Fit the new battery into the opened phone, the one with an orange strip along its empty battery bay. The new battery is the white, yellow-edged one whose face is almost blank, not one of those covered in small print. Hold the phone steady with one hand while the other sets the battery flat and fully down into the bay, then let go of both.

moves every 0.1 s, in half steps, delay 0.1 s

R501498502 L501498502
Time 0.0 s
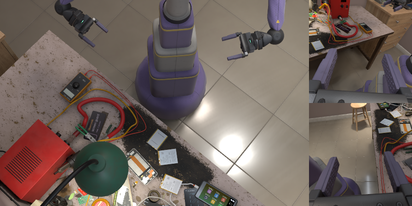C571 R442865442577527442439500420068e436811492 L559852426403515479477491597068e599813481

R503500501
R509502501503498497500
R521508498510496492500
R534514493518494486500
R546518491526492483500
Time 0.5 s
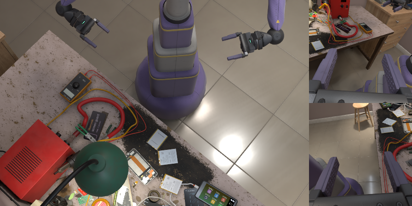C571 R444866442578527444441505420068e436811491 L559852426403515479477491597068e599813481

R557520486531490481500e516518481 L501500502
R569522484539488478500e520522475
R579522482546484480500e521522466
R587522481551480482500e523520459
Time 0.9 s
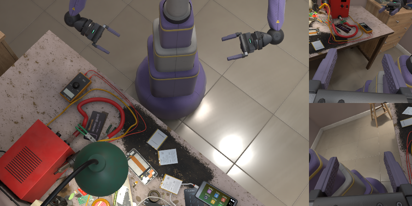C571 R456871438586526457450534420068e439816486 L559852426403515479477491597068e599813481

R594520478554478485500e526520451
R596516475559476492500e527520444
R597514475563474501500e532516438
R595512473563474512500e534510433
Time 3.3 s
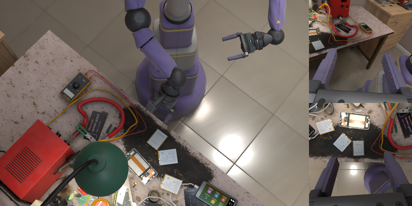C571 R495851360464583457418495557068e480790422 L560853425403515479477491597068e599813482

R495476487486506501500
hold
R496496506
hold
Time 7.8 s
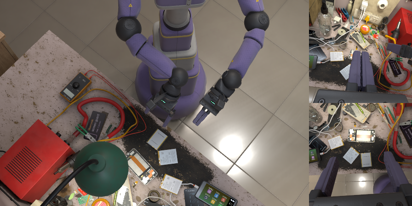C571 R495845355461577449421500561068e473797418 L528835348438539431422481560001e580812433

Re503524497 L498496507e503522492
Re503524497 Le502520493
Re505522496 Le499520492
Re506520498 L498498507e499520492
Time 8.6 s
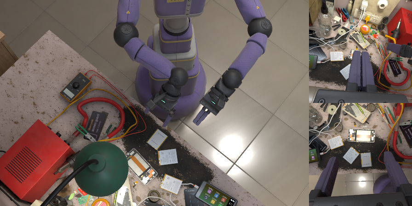C571 R495845355461577449421500561068e470806417 L528835349438539432422481560001e585820431

Re507524497 Le496522491
R500500504e507522497 Le494522491
Re510518498 Le493516492
Re510514498 L498500505e493512494
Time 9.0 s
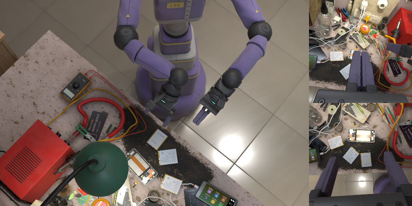C571 R495845355461577449421500561068e470810417 L528835349438539432422481560001e585825430

R498502505 Le494512496
hold
Re510508498 Le491508495
L500502506
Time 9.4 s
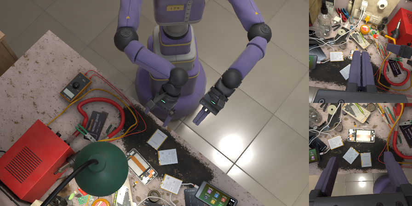C571 R495845355461577449421500561068e470812417 L528835349438539431422481560001e586827429

hold
hold
L498500505
hold
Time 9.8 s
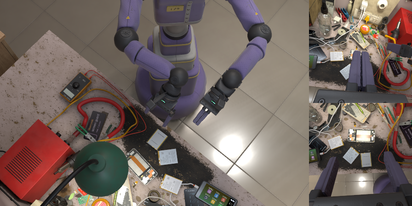C571 R495845356461577449421500561068e470813417 L528835349438539431422481560001e586827429

hold
R499502503
R499506503e509512496 L498506505e491510495
R500514504e507522497 L500516504e491520495
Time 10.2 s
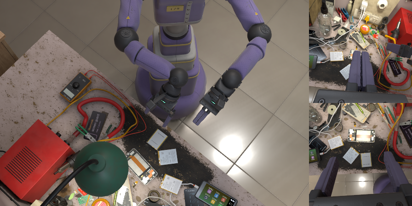C571 R495845355461577449421500561068e470813417 L528835349438539431422481560001e586827429

R500524504e507530495 L500522504e491530495
R499530503e505534496 L498528505e493536494
R498536505e505540496 L498538505e495542493
R498542505e504548494 L500544504e495548493
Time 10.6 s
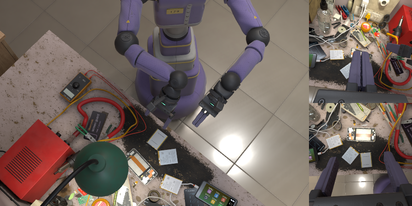C571 R495852355461577449421500561068e470818416 L528842349438539432422481560001e586833429

R499546503e504550494 L500546504503500501500e495550493
R499546503e506548493 L500544504e495548493
R500542504e504548494 L500542504e495548493
R498538505e504546494 L498538505e495546493
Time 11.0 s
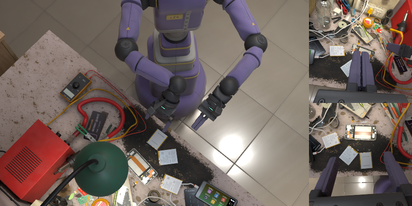C571 R495862355461577449421500561068e469829415 L528852348438539432422480559001e586844428

R497538503e504544494 L498538505e495544493
R499538503e506542493 L498536505e497542493
R500538504e506544493 L500538504e497544493
R500540504e504546494 L500540504e497548493
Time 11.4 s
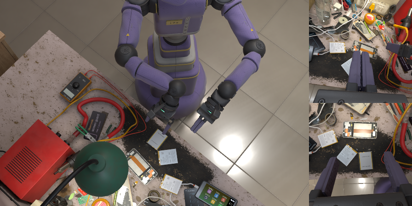C571 R495871355461577449421500561068e468838414 L528861349438540432422480560001e587854428

R500544504e503548492 L500542504e497548493
R499540503503500501500e503546492 L499538503e497546493
R499540503e503546492 L499538503e497548493
R500542504500500500500e502550493 L500542504e497550493
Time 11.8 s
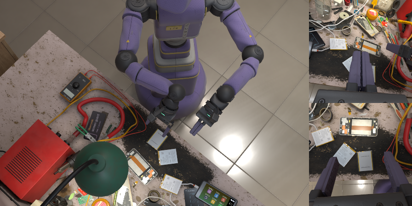C571 R495881355461577450421499561068e468848413 L528871348438539432422480560001e588864427

R500540504e502548493 L498540505e497548493
R499540503e502546493 L498540505e497546493
R499538503e502544493 L500538504e497546493
R500538504e502544493 L500540504e497546493
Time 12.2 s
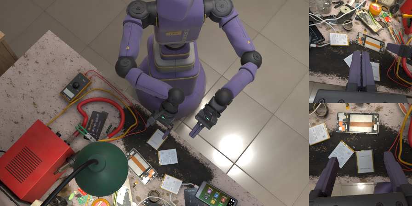C571 R495890355461577450421499561068e467858411 L528880349438539432422480559001e588875426

R500538504e502544493 L499538503e497544493
R499536503e502542493 L497534503e496542491
R499536503e502544493 L498536505e499544492
R499540503e501548491 L500540504e499548492
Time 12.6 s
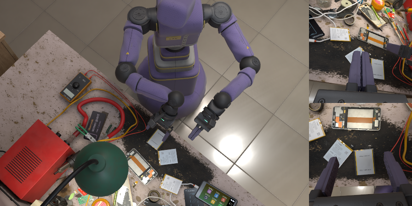C571 R495899355461577450421500561068e466868410 L528889349438539432422480560001e589884425

R499542503e501550491 L500542504e497552493
R499538503e501546491 L499538503e497548493
R500536504e501544491 L499536503e499544492
R500538504e501546491 L500536504e499548492
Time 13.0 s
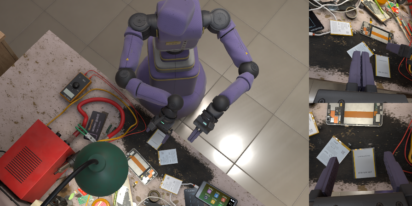C571 R495908355461577450421500561068e465878408 L528898349438539432422480560001e590895424

R499538503e501548491 L500538504e497550493
R499536503e501546491 L498536505e497548493
R500532504e501542491 L500532504e496546491
R500526504e501540491 L499524503e496542489
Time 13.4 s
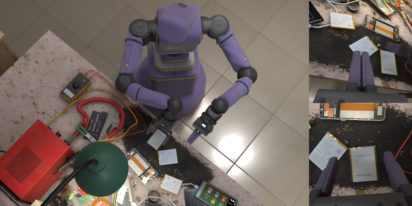C571 R495916355461577450421500561068e465888406 L528906349438539432422480559001e591906422

R499518503e502534493 L499518503e496534489
R499510503498500501500e502522495 L498510505497500499500e495524493
Le495512498
R500500504
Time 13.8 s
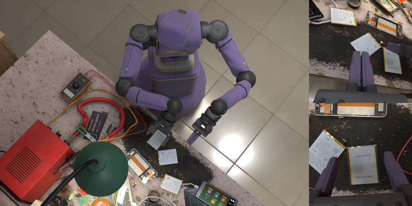C571 R495920355461576449421500561068e464894405 L528910349438539432422481560001e591913421

L499500503
hold
hold
R499508503 L493500494
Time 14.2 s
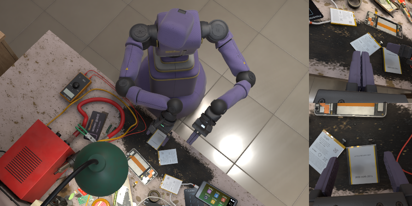C571 R495920356461576449421500561068e464894405 L528910349438539432422481560001e591913421

R499520503 L486500480
R498532501e500504500 L472500462501498502500
R497538499499502498500 L463500444
R498532501e502502499 L458500437
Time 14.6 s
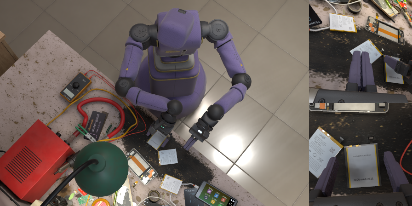C571 R494925355460576449421500561068e463895405 L523910342438539432422480559001e585912418

R499522503e502498499 L459500441
R499512503 L471498458
R499508503 L482498477
L493498492
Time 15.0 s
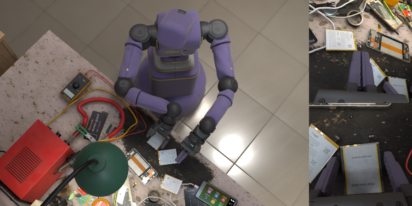C571 R494930355461577449421500562068e463895405 L516910330438539432422480559001e570907412

R501500504
hold
R501500504502500499489
hold
R501498504500500500500
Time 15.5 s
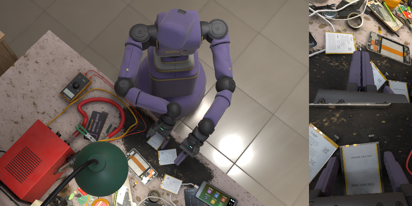C571 R494930355461577450421500562068e463895405 L515910329439539431422480559001e567906411

hold
R501498502500500500493
L500498506
hold
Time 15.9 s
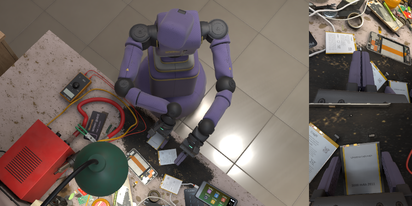C571 R494930355461577450421500562061e463895405 L515910329439539431422480559001e568906411

hold
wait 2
R500498506
hold
hold
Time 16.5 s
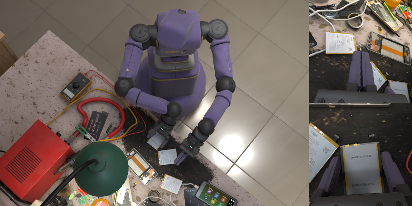C571 R494930355461577450421500562061e463895405 L515910328439539431422480559001e567906411

hold
R500488504500498500500
R499472503500494500500 L501500504
R495448493498484501500
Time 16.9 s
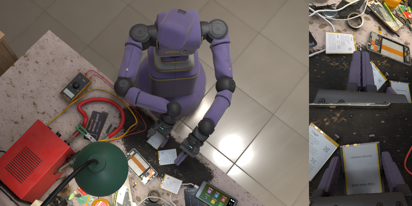C571 R494929356462577449420500560061e463895405 L515910328439539431422480559001e567906411

R489426483498470501500 L498498507
R482414471498456501500 L484502513
R476414460496444501500 L467508519
R474432456494438500500 L443516529
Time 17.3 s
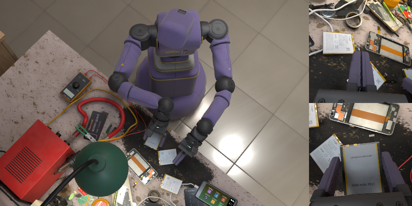C571 R491912350476577440407500537061e457888408 L512911329439539431422480559001e567906411

R474454456494436500500 L420522538
R475478458496436500500 L410526540
R478500461496436500500 L408526540
R478524461496434500500 L411526541
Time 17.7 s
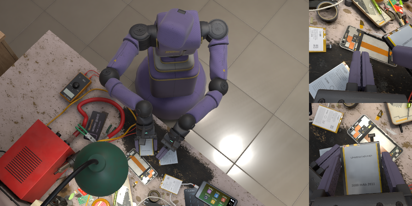C571 R485904340508575434401501488061e449887412 L494917336439539431421481559001e561909411

R479544463496436500500 L411526541
R478564466495440498500 L413526541
R479576469495444498500 L420526538
R486570482497460499500 L452528525
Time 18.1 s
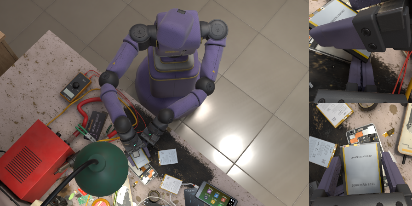C571 R480915331539572443417500444061e447894412 L474923344439539431421480559001e547912413

R496556495500478500500 L486526514e483498505
R503536503 L501518508
R503518507500498500500 L505508507
R501508508
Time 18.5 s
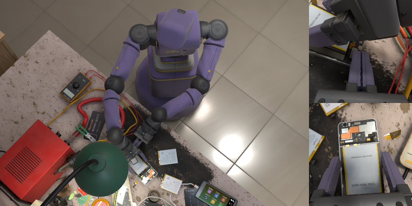C571 R478925328548572449427500432061e453899409 L469928346439538431422481559001e542913415

R503502507
hold
hold
R503500507
